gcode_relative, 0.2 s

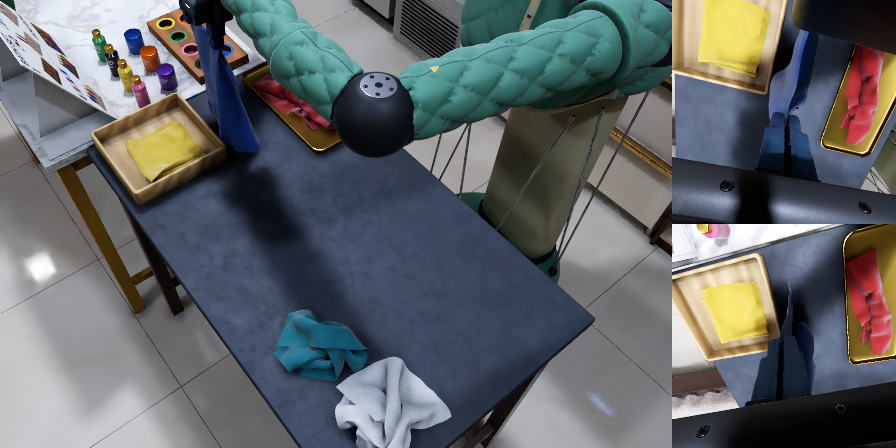R 676 -416 291, 6 8 -100, -99 -11 -6, 2. L 664 -309 292, 8 -6 -100, -99 -12 -7, 3. Base. Camera 992 712 1104, -30 -50 -81, -86 51 0

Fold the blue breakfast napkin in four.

T1 G91 G1 X2.9 Y-0.1 Z-0.8 A0.0 B0.0 C0.0 S4.5
T2 G91 G1 X2.2 Y0.6 Z-0.7 A0.0 B0.0 C0.0 S4.0
